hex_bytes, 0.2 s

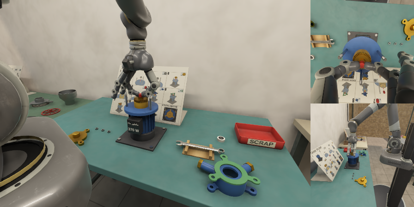R -62 186 569, 0 100 0, -93 0 38, 9, tips 0 -18 157, 30 105 171, 0 15 159, -30 106 171. Camera 371, -1 36 93, 100 2 0

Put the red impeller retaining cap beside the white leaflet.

7FE8057DB800800800FFF8008008008007C38188008008008007C2818
